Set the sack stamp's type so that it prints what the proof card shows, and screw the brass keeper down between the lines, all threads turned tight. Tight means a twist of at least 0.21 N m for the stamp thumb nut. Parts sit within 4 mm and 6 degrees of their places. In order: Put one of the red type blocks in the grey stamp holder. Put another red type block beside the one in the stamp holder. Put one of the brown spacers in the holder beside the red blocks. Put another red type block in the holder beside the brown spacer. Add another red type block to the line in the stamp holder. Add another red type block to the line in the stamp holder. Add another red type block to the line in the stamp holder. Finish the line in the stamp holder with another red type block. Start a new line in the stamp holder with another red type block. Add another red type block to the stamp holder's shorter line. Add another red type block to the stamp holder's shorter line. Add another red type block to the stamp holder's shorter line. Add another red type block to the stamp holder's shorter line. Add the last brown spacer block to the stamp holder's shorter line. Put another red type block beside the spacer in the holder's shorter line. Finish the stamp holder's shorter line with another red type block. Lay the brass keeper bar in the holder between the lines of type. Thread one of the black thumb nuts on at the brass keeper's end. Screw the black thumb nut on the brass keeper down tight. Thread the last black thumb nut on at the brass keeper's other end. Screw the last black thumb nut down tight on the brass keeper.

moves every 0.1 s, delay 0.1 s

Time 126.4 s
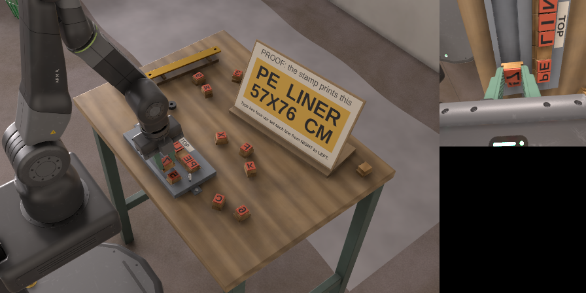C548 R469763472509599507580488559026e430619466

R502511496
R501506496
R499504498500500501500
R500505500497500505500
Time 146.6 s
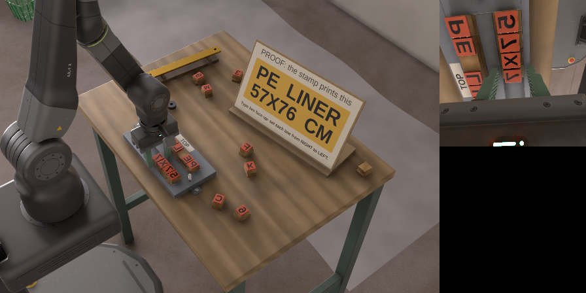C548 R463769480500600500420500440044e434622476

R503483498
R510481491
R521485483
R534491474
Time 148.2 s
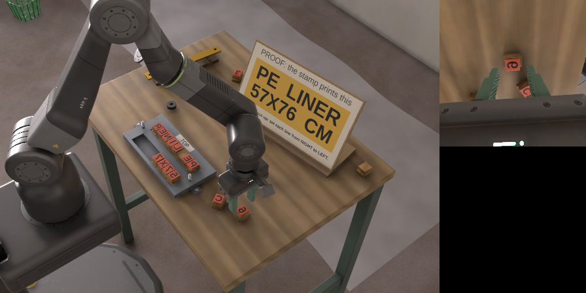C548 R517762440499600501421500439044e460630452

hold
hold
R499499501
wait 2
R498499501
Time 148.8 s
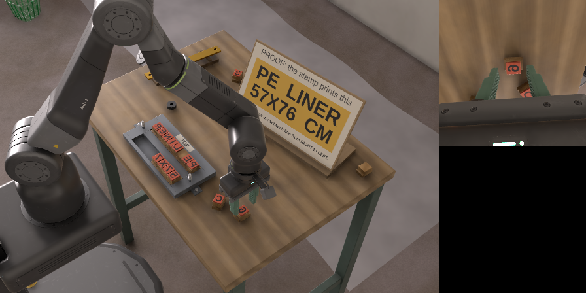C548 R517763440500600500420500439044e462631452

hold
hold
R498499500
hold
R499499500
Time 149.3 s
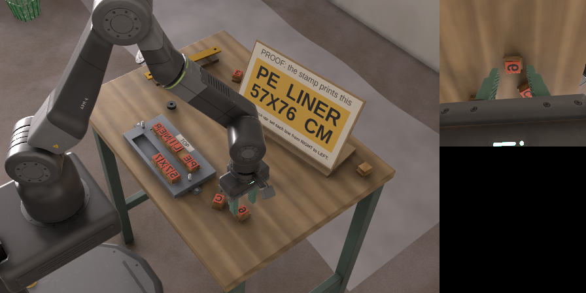C548 R517763440500600500420500439044e461631452

R499502500500501500500
R499508500500503500500
R498512500500503499500
R499514500500502499500
R499511500
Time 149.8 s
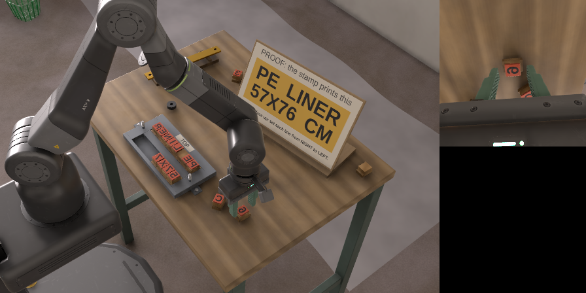C548 R517767440500600500418500442044e465633452

R499507500
R499504500
hold
R499499501
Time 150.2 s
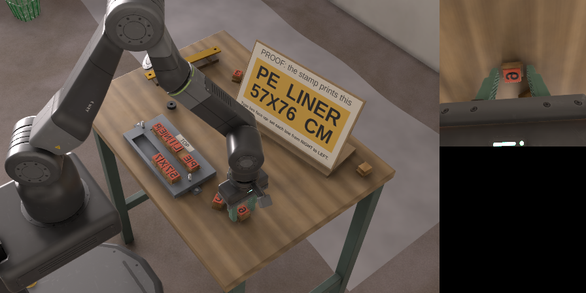C548 R517770440500600500418500443044e467635452

R499499501500500500469
R499499500
hold
hold
hold
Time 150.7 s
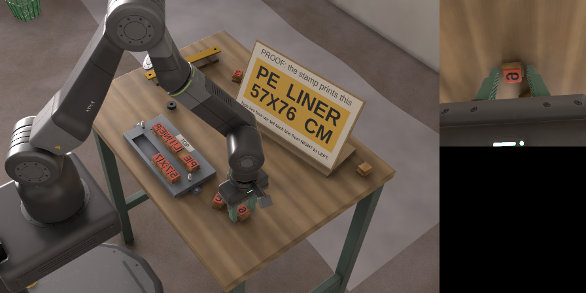C548 R517770440500600500418500443044e467635452

hold
hold
hold
R499490500
R498479501
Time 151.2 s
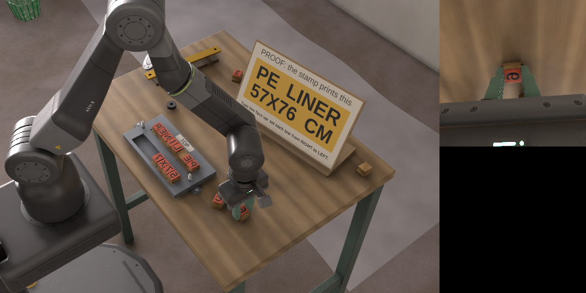C548 R517770440500600500418500443026e465634452

R493473505
R486473511
R475479520501500499500
R464487528501500498500
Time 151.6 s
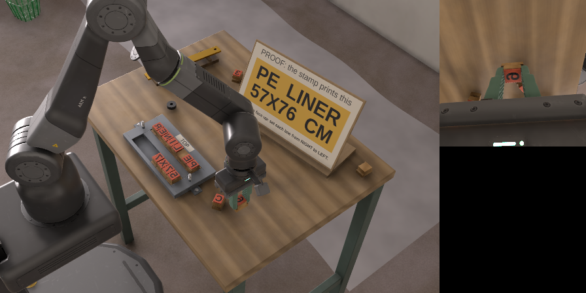C548 R513759443501600501418501443026e454627454

R457494534501499498500
R454498537502499498500
R453500537502499498500
R453500537502499498500
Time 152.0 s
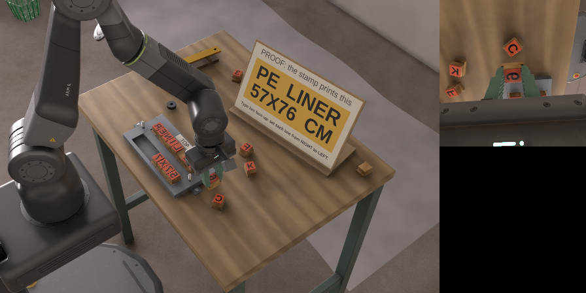C548 R494757458504600502419505442026e438620459

R453500538502499498500
R453499538502500498500
R455499536502500498500
R459501533502499499500
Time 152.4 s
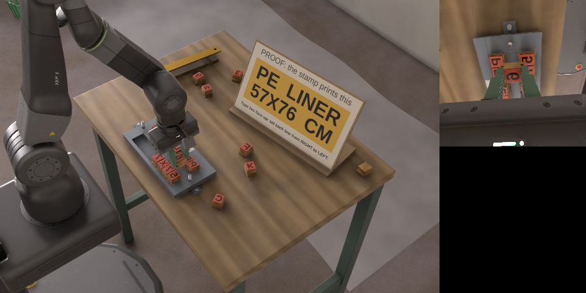C548 R475757473508600504419509441026e427617462

R466503527502499499500
R475505521
R485507513502500500500
R493507506
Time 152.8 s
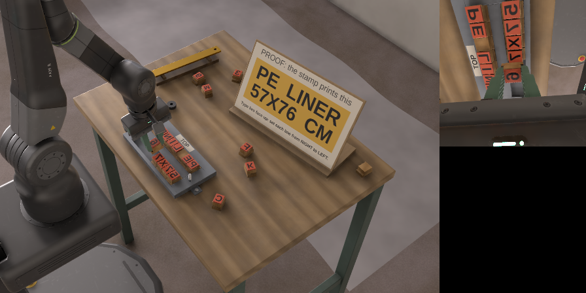C548 R459758485510599506420512441026e419616466

R497504502
R499502501
hold
hold
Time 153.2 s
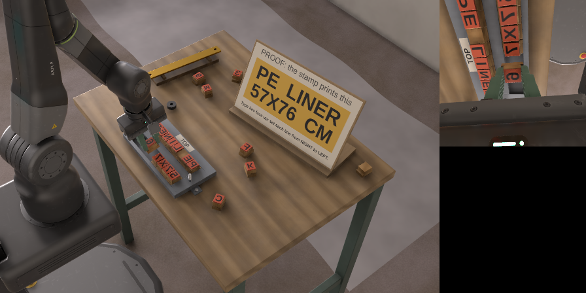C548 R458760486510599507420512441026e420617468

hold
hold
R501500499
hold
hold
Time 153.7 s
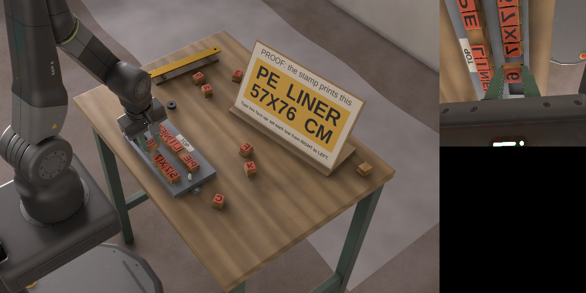C548 R458760486510599507420512441026e420617468

hold
R500507500
R501513500
R502514498
R502511495
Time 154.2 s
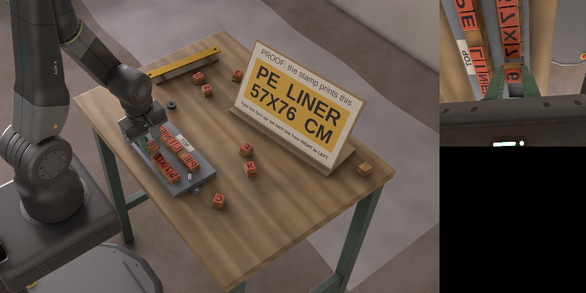C548 R459763486510599507420512441026e423618472

R501507496
R500504498499500501500
R500505499495500505500
R501507500493500509500
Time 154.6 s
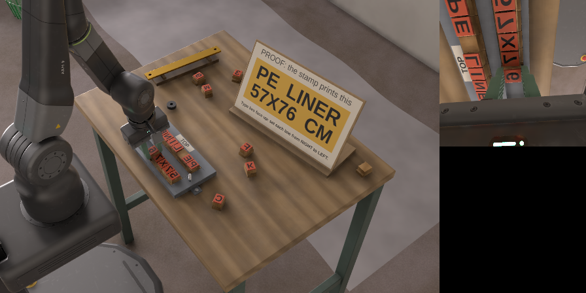C548 R459767485508600506420510441026e429621477

R501505501495500507500
hold
hold
R499500500500500500518
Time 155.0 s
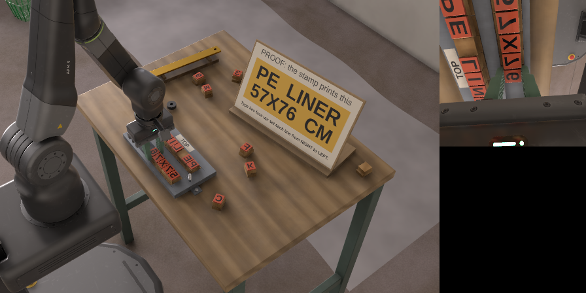C548 R459769485500600499420500440026e431622479

hold
hold
hold
hold
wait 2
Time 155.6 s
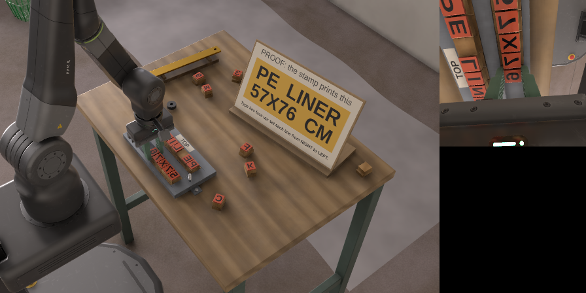C548 R459769485500600499420500440038e431622479

hold
R500498499
R500491499
R500483500
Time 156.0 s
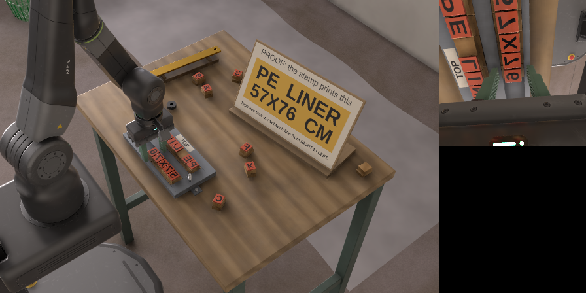C548 R459767485500600499420499440044e430621477

R499477500
R499476499
R500481499501500500500
R500488500
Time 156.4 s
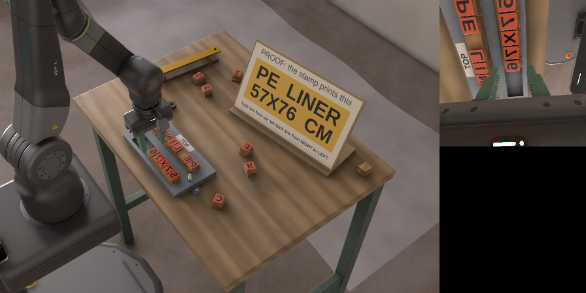C548 R459758485500600500420500440044e421617467

hold
R500499500
hold
hold
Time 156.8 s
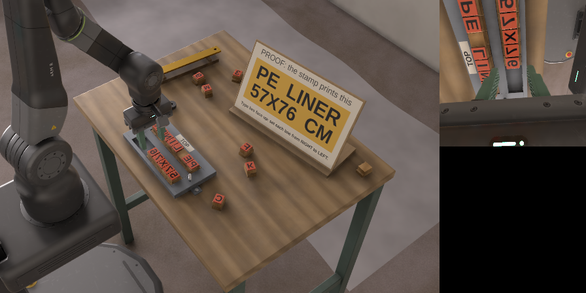C548 R459756485500600500420500440044e420616466

B500499500
B500490500
B500475500
B500462500
B500458500
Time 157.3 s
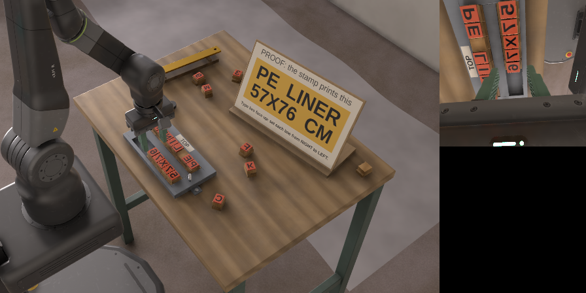C548 R463756479500600500420500440044e426616458

B500464500
B500478500
hold
hold
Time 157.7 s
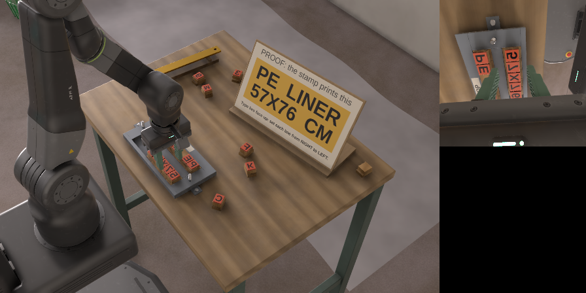C548 R472757468500600501420500440044e432616450

hold
hold
hold
hold
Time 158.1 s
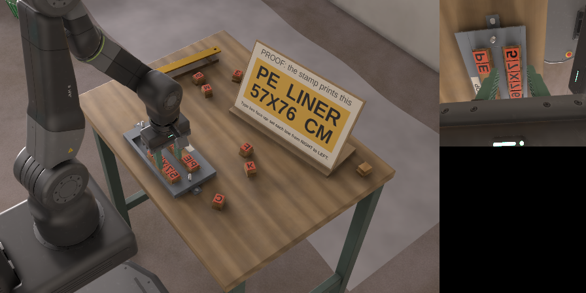C548 R471756469500600500420500440044e432616450

hold
R506500499500495500500
R515499499500490500500
R526499498500483500500
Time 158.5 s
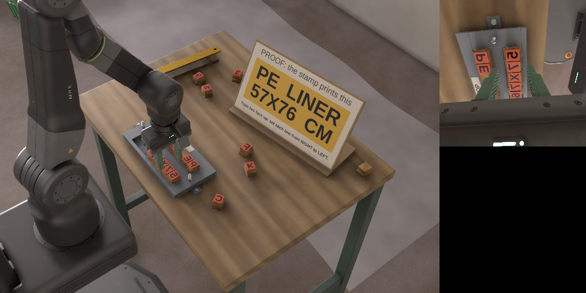C548 R473756469500600500423500436044e434617451

R537499497500475500500
R548500495501467500500
R557500494502461500500
R562499494502457499500
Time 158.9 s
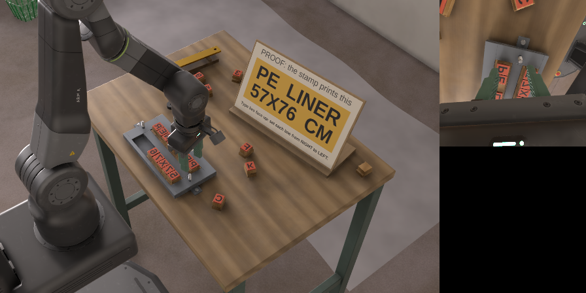C548 R492756467499600501456501410044e446620453

R563499495502456499500
R563499495503456499500
R563499496504455499500
R562499496505455498500
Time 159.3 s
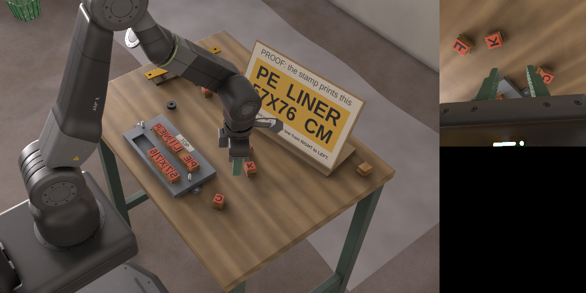C548 R520756466497600505522506403044e464628453

R562500496505456497500
R562500496505456496500
R562499497506456496500
R562499498506456495500
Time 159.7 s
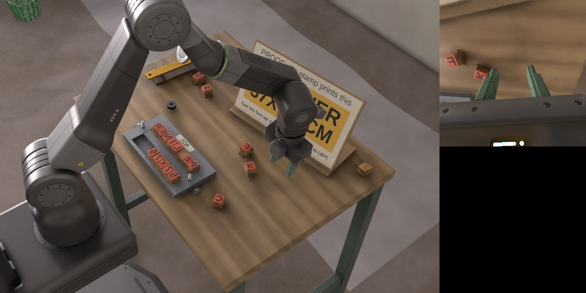C548 R548756464495599511578510439044e482640452

R562501499505455494500
R561502502505456494500
R558503506505457493500
R551505510504461493500
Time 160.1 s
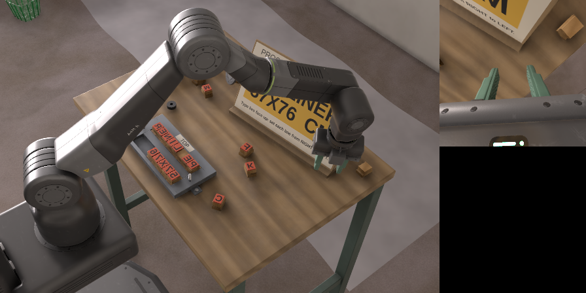C548 R576757465493599515600507502044e499659452

R542506514503467493500
R532507515502474494500
R524507513501481496500
R515507509501488497500
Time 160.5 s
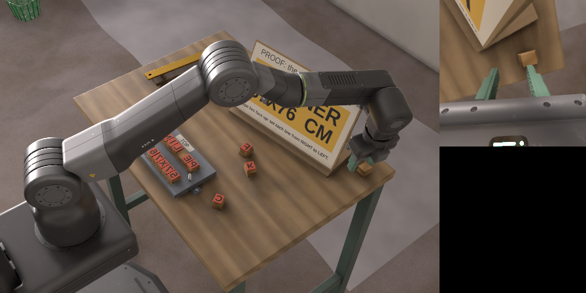C548 R594761471493598516588498548044e509677456

R507507505501493498500
R502503502
hold
hold
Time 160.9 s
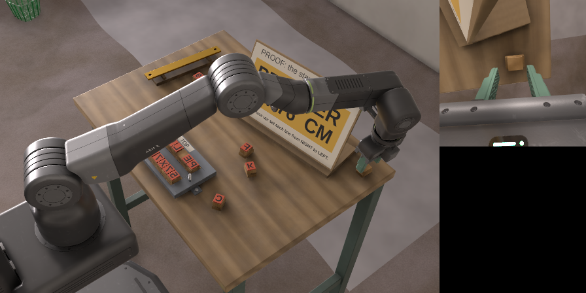C548 R597763473494598517583496556044e511680456

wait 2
R498498501
hold
R498498501
hold
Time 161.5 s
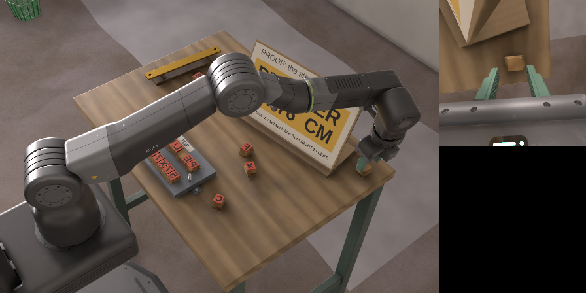C548 R597763473494598517583496555044e511680456

hold
hold
R499505503500499500500
R499510506
R499513506499499500500
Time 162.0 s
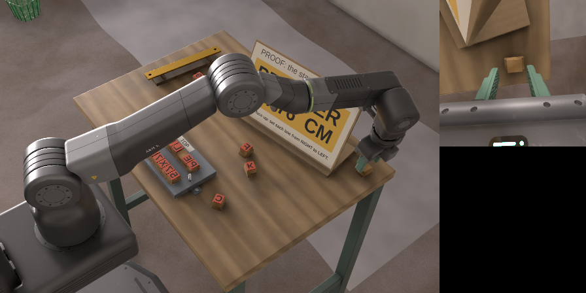C548 R597765474493598517583496556044e511682457

R499512504
R499509502
R499505500
R498502499
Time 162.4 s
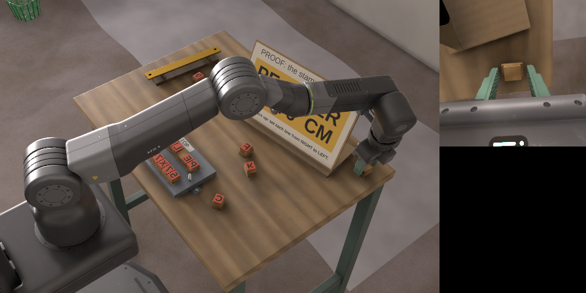C548 R597770475493599516582496557044e512684458

hold
hold
R499499501500500500469
hold
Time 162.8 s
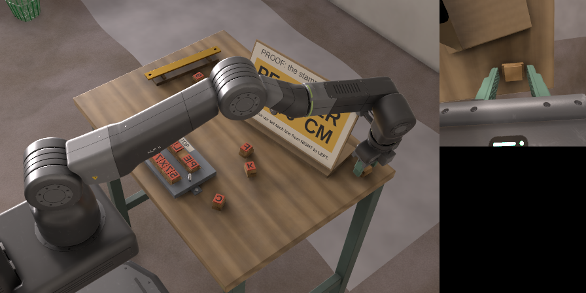C548 R597770475493599516582496557044e512684458

R499499500
hold
hold
hold
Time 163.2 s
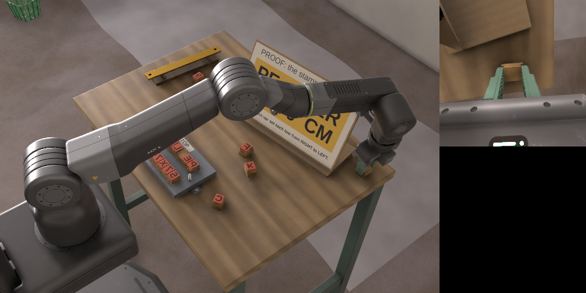C548 R597770475493599516582496557026e512684458

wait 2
R498488499
R495475497
R486465490
R474461485500499500500
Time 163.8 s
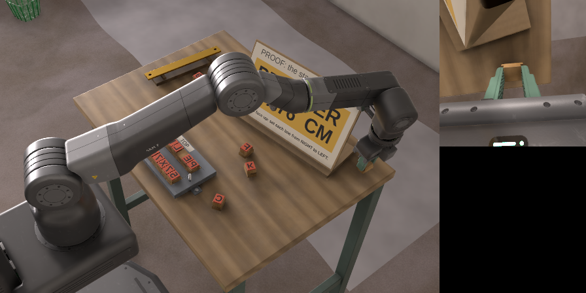C548 R594761473494599516582496557026e509676456

R458466484
R445475487501499500500
R438484492
R435491498500499499500
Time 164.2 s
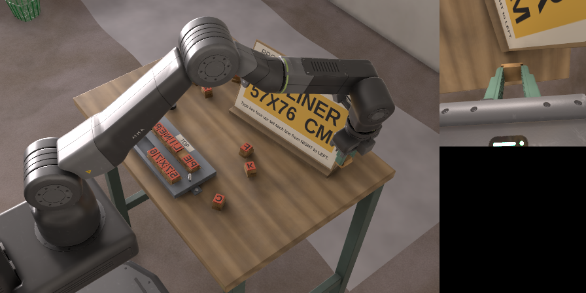C548 R572750467494598517582495557026e493650452

R434497505
R433499509500500499500
R434500511501500499500
R435501514
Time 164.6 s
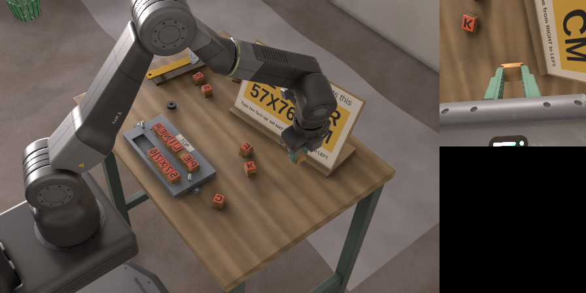C548 R543749470497598518581492558026e473633451

R436502516501499500500
R436502517501499499500
R436501517
R436502516
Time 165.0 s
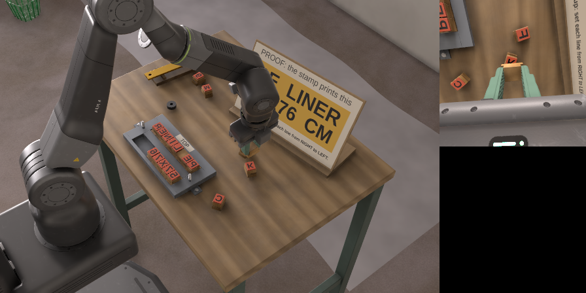C548 R515750477498598519581490558026e455624452

R436503516501499499500
R436503516
R436503515
R436505514
